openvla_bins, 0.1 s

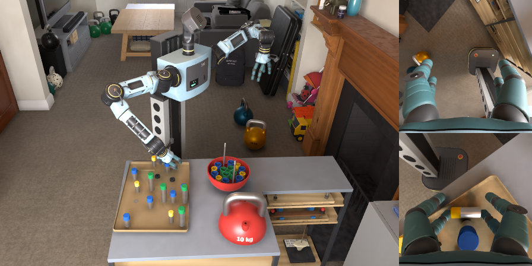R -146 154 1781, 28 45 85, 84 32 -45, 69, tips 19 -43 131, 19 43 131, -19 36 131, -19 -35 131. L 353 -333 1941, -2 83 56, -61 43 -66, 112, tips 19 66 131, 19 -66 131, -19 -66 131, -19 66 131. Base. Camera 1158, 2 -83 -56

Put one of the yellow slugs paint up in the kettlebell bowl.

128 123 125 128 128 128 159 128 128 128 128 128 128 128 128 128 128 128 128 128 128 128 128 128 128 255 128 128 128 128 128 128 128 128 128 128 128 128 128 128 128
